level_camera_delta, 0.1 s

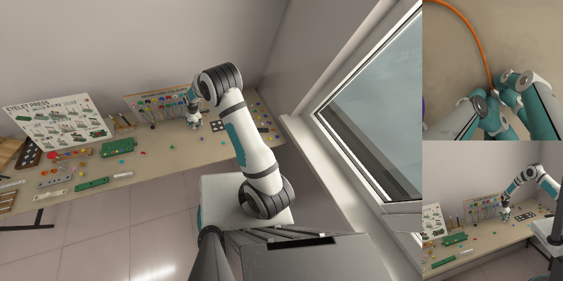R -113 820 577, -1 100 -1, -63 -1 -78, 24, tips 0 28 100, 16 -5 147, 11 12 146, -10 12 147, -16 -5 147. Base. Camera 837, 0 88 48, 100 0 0

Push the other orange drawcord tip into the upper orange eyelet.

R500500500500500500486t500500501i500500500m487500496r513500496l500500500 B500500500
